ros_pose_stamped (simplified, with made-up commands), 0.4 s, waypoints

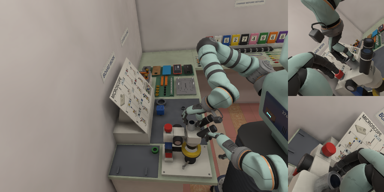R 462 -16 1092, 4 -2 -100, 86 -50 5, 29, tips 13 18 104, 18 59 105, 3 60 105. L 420 134 1124, 20 -43 -88, -36 81 -47, 54, tips 12 -6 105, 17 -73 105, 3 -73 105. Base. Camera 623 505 1681, 3 -79 -62, -99 5 -12
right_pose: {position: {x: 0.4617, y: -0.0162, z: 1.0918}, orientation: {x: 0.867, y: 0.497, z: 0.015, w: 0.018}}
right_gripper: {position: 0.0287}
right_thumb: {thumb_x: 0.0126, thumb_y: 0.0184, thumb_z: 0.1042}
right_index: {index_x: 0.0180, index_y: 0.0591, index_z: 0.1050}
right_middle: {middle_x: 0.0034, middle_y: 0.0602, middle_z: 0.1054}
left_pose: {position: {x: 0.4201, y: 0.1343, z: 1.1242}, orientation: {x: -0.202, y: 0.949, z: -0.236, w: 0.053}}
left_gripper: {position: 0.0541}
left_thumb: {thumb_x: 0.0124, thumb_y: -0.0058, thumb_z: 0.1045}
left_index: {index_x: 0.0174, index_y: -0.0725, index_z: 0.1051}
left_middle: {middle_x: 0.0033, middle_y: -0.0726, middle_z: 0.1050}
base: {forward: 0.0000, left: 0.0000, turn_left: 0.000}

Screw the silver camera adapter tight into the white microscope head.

right_pose: {position: {x: 0.4608, y: -0.0154, z: 1.0915}, orientation: {x: 0.807, y: 0.590, z: 0.014, w: 0.017}}
right_gripper: {position: 0.0298}
right_thumb: {thumb_x: 0.0126, thumb_y: 0.0174, thumb_z: 0.1043}
right_index: {index_x: 0.0180, index_y: 0.0603, index_z: 0.1051}
right_middle: {middle_x: 0.0034, middle_y: 0.0612, middle_z: 0.1054}
left_pose: {position: {x: 0.4195, y: 0.1348, z: 1.1244}, orientation: {x: -0.202, y: 0.949, z: -0.236, w: 0.053}}
left_gripper: {position: 0.0542}
left_thumb: {thumb_x: 0.0126, thumb_y: -0.0055, thumb_z: 0.1045}
left_index: {index_x: 0.0173, index_y: -0.0727, index_z: 0.1051}
left_middle: {middle_x: 0.0034, middle_y: -0.0724, middle_z: 0.1050}
